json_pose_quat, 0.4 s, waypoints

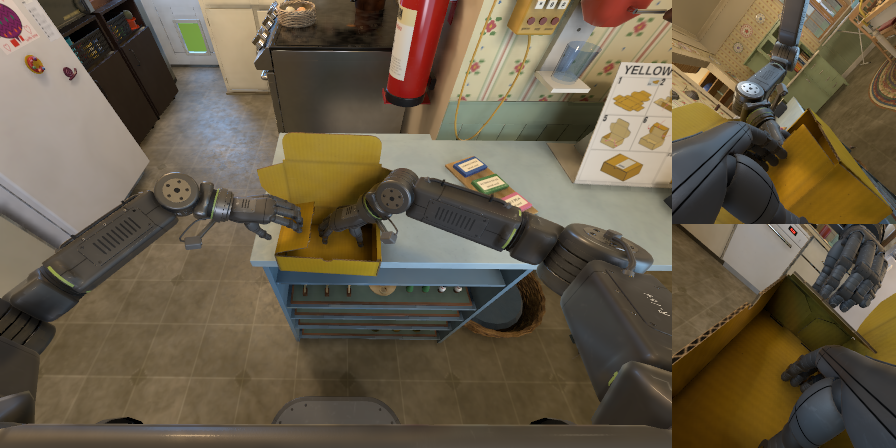R 494 -14 814, 1 1 -100, 14 99 1, 73, tips 12 -4 105, 18 80 106, 4 83 104, -10 83 103, -23 83 88. L 472 115 883, 9 -45 -89, 2 89 -45, 67, tips 12 1 105, 17 -78 105, 3 -79 105, -10 -78 102, -24 -84 88. Base. Head 0 52. Camera 144 2 1344, 60 0 -80, 0 -100 0
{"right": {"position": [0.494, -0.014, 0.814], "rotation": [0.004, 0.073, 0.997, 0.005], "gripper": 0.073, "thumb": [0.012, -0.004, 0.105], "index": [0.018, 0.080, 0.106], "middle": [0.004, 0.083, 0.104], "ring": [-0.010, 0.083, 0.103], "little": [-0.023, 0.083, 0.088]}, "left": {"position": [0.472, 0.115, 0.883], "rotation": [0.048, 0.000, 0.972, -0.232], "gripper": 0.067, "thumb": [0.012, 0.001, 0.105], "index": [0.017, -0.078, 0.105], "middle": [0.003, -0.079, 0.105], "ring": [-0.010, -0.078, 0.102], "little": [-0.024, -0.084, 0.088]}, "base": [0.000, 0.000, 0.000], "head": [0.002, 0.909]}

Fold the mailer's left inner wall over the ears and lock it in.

{"right": {"position": [0.494, -0.015, 0.803], "rotation": [0.001, 0.070, 0.998, 0.004], "gripper": 0.058, "thumb": [0.012, 0.000, 0.105], "index": [0.018, 0.080, 0.107], "middle": [0.003, 0.081, 0.105], "ring": [-0.010, 0.083, 0.102], "little": [-0.023, 0.084, 0.088]}, "left": {"position": [0.473, 0.107, 0.865], "rotation": [0.047, -0.002, 0.980, -0.193], "gripper": 0.008, "thumb": [0.016, -0.044, 0.097], "index": [0.017, -0.053, 0.103], "middle": [0.003, -0.065, 0.103], "ring": [-0.010, -0.070, 0.102], "little": [-0.023, -0.072, 0.092]}, "base": [0.000, 0.000, 0.001]}
